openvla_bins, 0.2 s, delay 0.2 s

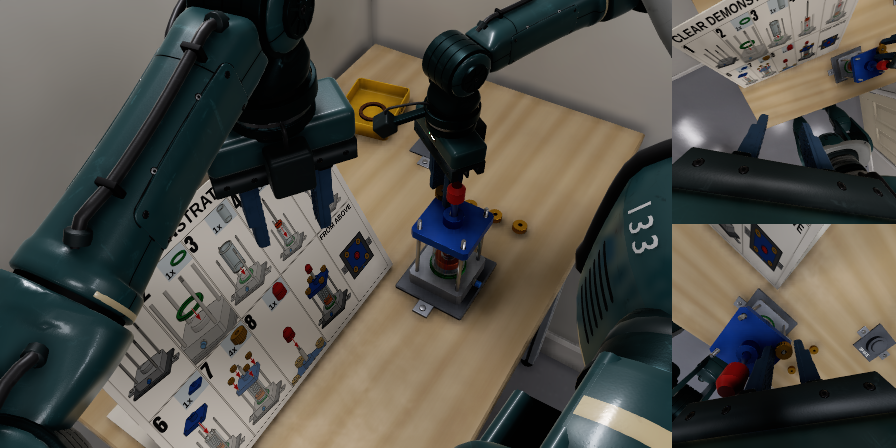R 151 -49 883, 6 65 76, -34 -70 62, 28. L -38 -3 541, 6 64 77, 94 -30 18, 44. Base. Camera 794, -6 -65 -76

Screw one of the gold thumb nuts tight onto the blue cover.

128 128 128 132 173 180 0 128 128 128 128 128 128 102 128 128 128
